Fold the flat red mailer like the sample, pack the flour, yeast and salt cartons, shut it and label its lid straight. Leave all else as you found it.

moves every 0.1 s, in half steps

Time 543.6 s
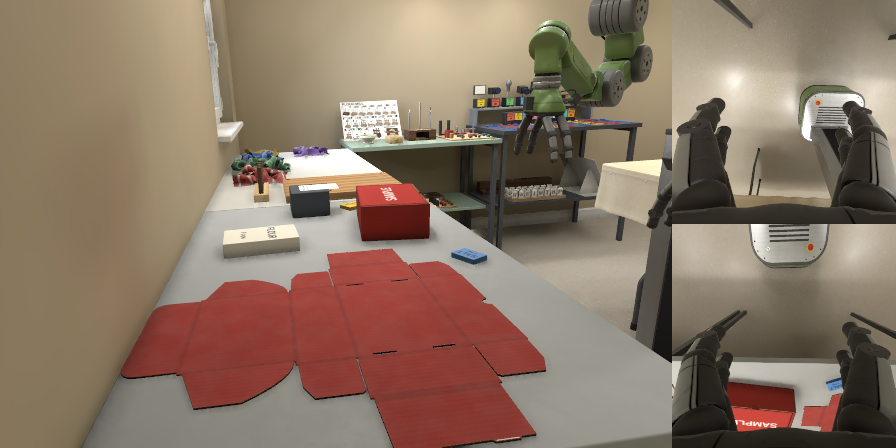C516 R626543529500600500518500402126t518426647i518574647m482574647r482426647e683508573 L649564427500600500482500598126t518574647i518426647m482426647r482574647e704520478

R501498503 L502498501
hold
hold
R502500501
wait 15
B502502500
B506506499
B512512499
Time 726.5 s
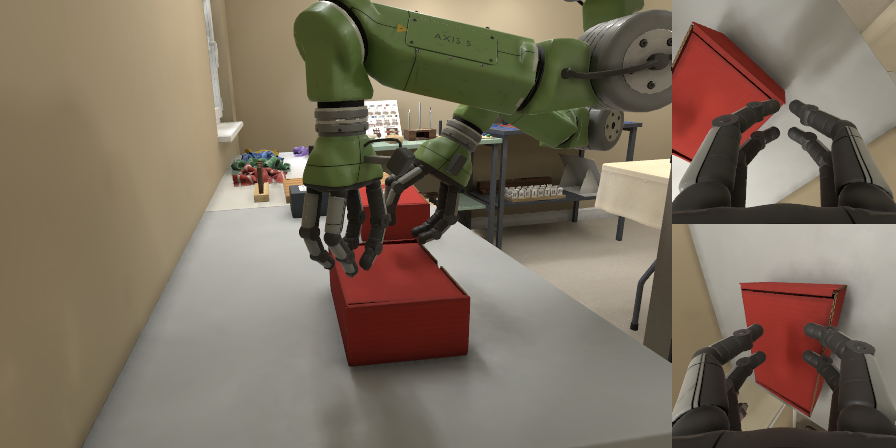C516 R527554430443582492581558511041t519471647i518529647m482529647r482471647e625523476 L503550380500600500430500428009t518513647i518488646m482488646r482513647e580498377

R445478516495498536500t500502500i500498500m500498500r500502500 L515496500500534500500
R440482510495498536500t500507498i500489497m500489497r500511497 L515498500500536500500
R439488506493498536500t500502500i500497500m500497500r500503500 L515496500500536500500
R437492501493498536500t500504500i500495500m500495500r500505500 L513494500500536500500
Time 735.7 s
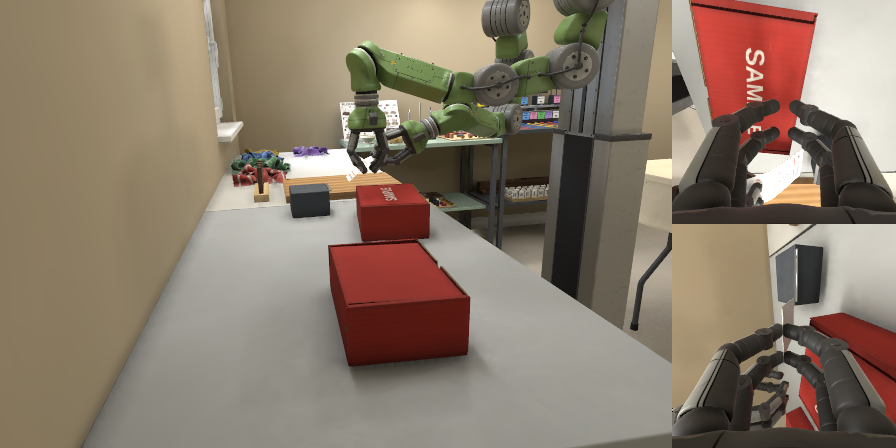C516 R531547570410542491542591504000t519493646i518505646m482505646r482494646e640529631 L521549538500600500400500491009t518513647i518488646m482488646r482513647e597502533

R532500479
hold
R503500499
hold
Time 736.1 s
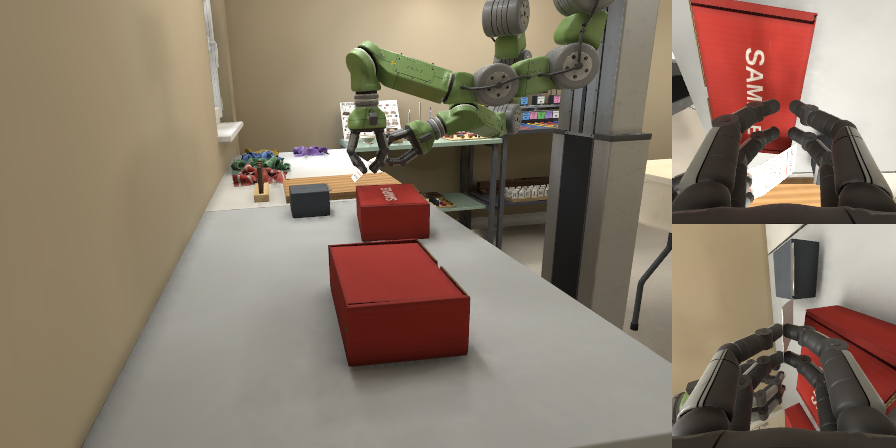C516 R534547568410542491542591504000t519493646i518505646m482505646r482494646e640529632 L521549538500600500400500491009t518513647i518488646m482488646r482513647e597502533

hold
B500503500
B501509500
B502516500
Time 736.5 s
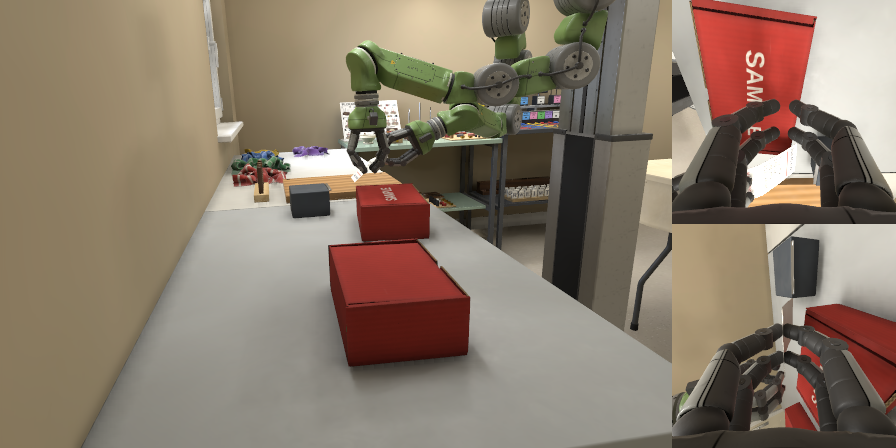C516 R534547566410542491542591504000t519493646i518505646m482505646r482494646e640529631 L521548537500600500400500491009t518513647i518488646m482488646r482513647e597502531

R502500494500502500500 B504523500
B504529501
B505535501
B505540501
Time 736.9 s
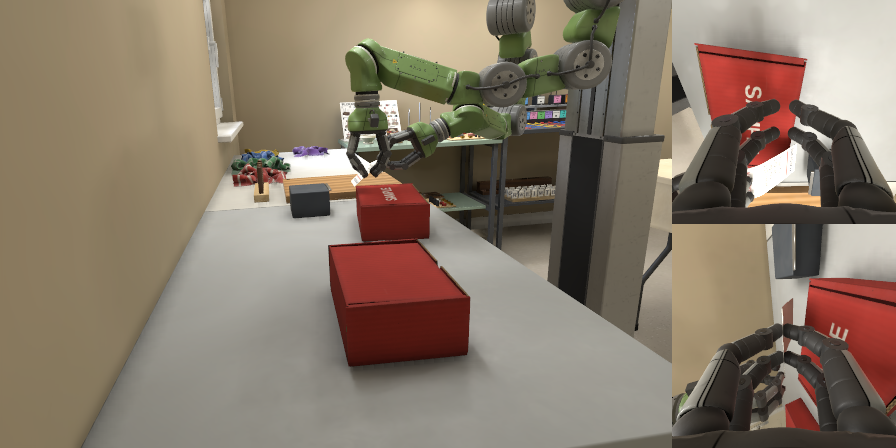C516 R533547552410542491542591504000t519493646i518505646m482505646r482494646e639530619 L521549523500600500400500490009t518513647i518488646m482488646r482513647e596502519

B506546500
B507551500
B508555501
B508558501
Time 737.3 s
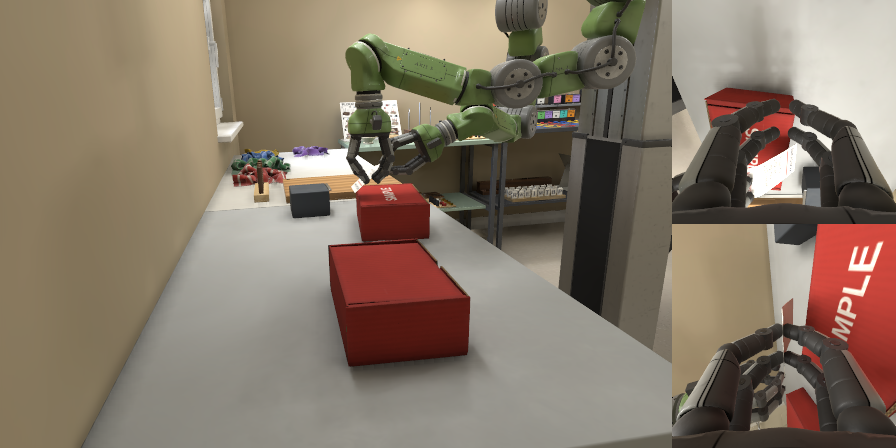C516 R532547531410542491542591504000t519493646i518505646m482505646r482494646e638530598 L520549501500600500400500490009t518513647i518488646m482488646r482513647e595502498

B508562501
B509565501
B510567501
B510568501
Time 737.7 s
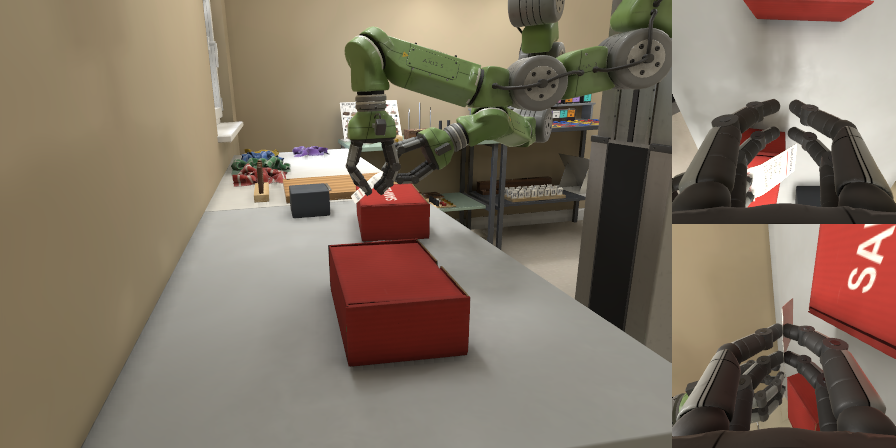C516 R531547502410542491542591504000t519493646i518505646m482505646r482494646e637530570 L519549473500600500401500490009t518513647i518488646m482488646r482513647e594502471

B509569501
B509570501
B509569501
B510568501
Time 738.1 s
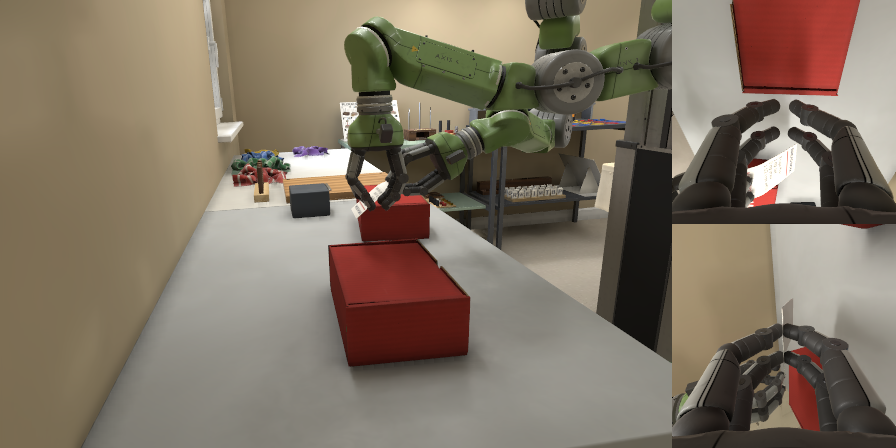C516 R530547472410542491542591504000t519493646i518505646m482505646r482494646e636530541 L518549443500600500401500490009t518513647i518488646m482488646r482513647e594502441

B509566501
B509563501
B508561501
B508557501
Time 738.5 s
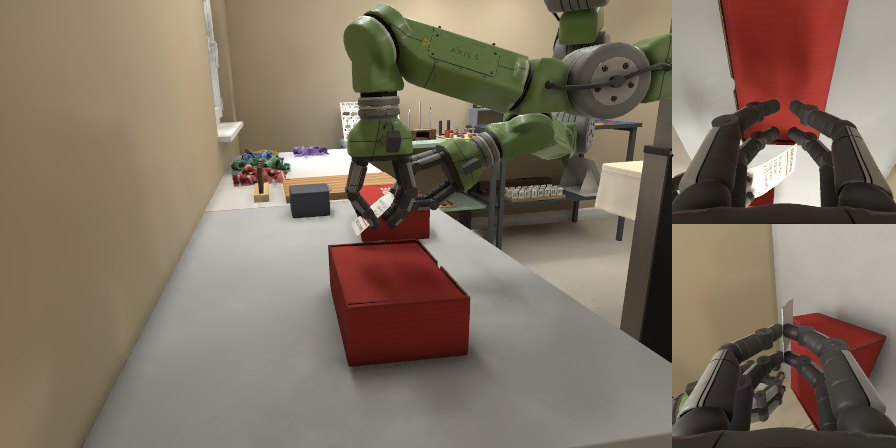C516 R529547445410542491542591504000t519493646i518505646m482505646r482494646e634530514 L517549415500600500401500489009t518513647i518488646m482488646r482513647e593502414

B507553500
Rt500510495i500488495r500518491 B507549500
B506545501
B505538501
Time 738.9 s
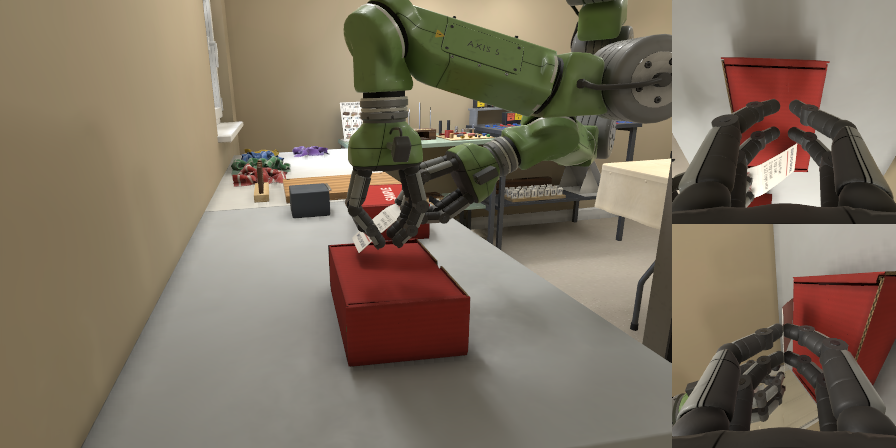C516 R529547424410542491542591504000t519494646i518505646m482505646r482494646e634529492 L517549395500600500401500489009t518513647i518488646m482488646r482513647e592502392

B505532501
B504526500
B503521500
B502514500
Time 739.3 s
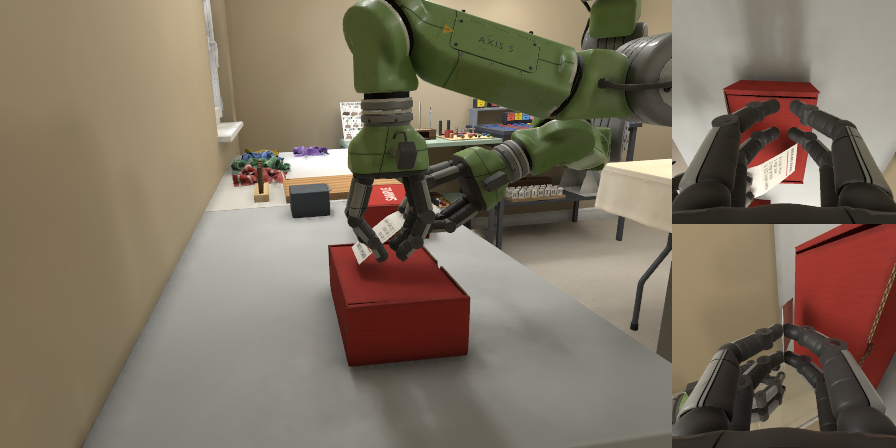C516 R528547414410542490542591504000t519494646i518505646m482505646r482494646e633529481 L516549384500600500401500489009t518513647i518488646m482488646r482513647e592502381

B501507500
hold
hold
hold
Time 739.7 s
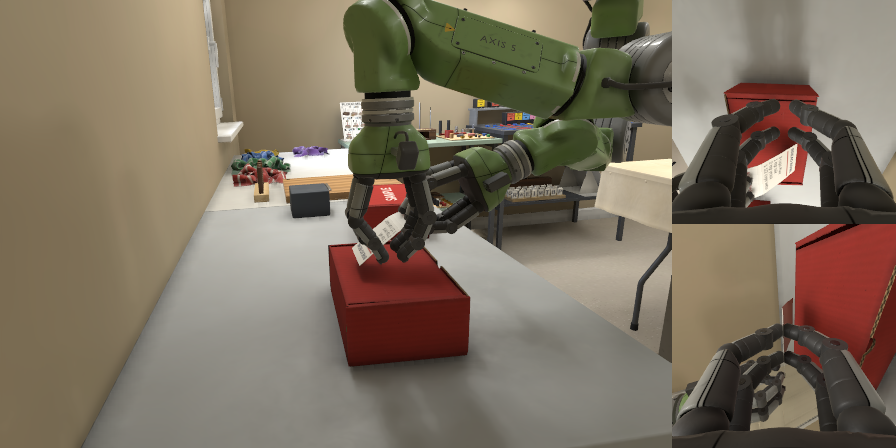C516 R528547413410542490542591504000t519494646i518505646m482505646r482494646e633529479 L516549384500600500401500489009t518513647i518488646m482488646r482513647e592502379

R502498501
hold
hold
hold
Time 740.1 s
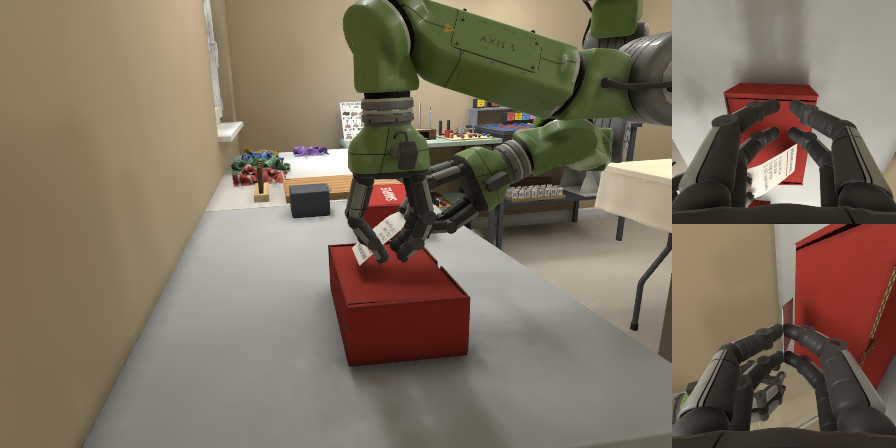C516 R528547413410542490542591504000t519494646i518505646m482505646r482494646e633529479 L516549384500600500401500489009t518513647i518488646m482488646r482513647e592502379

hold
hold
R496512501t500513493i500484492m500484492r500521488 L497504522
R487526500t500519489i500475485m500474485r500530480 L490512545
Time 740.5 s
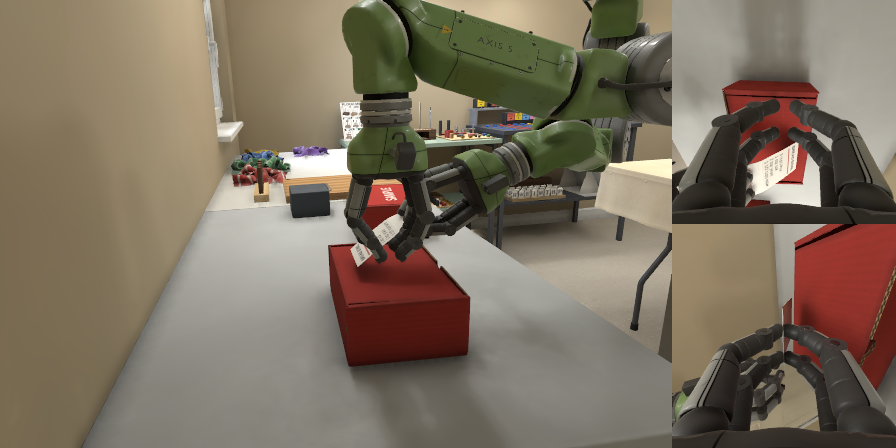C516 R528549413410542490542591504000t519494645i518505646m482505646r482494646e633530478 L516549387500600500401500489009t518513647i518488646m482488646r482513647e591502379

R489534501t500521487i500472482m500472482r500533477 L482520570
R497536501 L480526582
R508534502501500504500m500471482r500532478 L480528590499502502500
R514532502500500506500 L481528586
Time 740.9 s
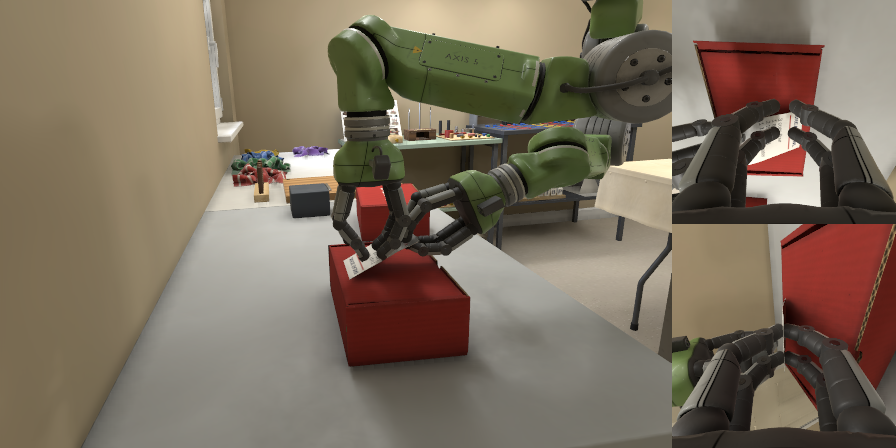C516 R527556413409541491540591504000t519494645i518505645m482505646r482495646e633531478 L511555404500600500401500490009t518513647i518488646m482488646r482513647e587502386

R512524502499500508500 L490534566
R508516501498500506500 L497538541
L502536520
Rt500516492i500478488m500478488r500525485 L503528505
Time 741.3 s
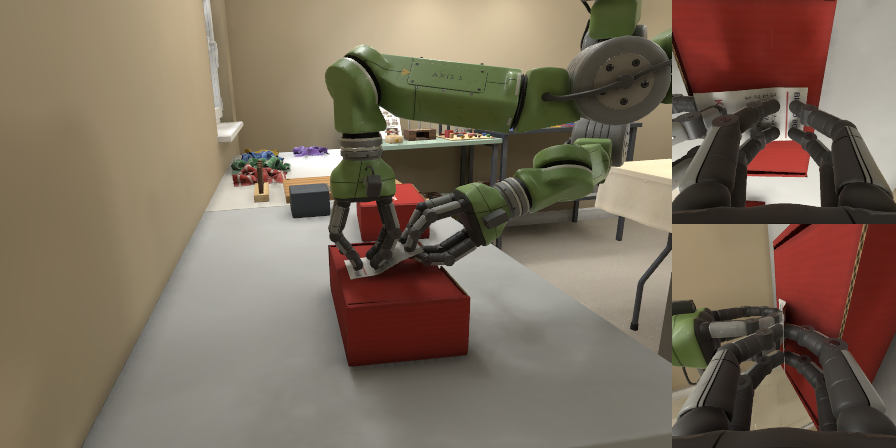C516 R528559413408538490537593504000t519494645i518505645m482505646r482495646e634532480 L510563412500600500400500490009t518513647i518488646m482488646r482513647e585502391

R503500499t500505498i500492497m500492497r500509496 L503522499
Rt500499500i500501500m500501500r500499500 L504518499
R503496499t500499500m500501500r500499500 L504522499
Rt500498499i500502499m500502499r500499499 L504524499r500502501
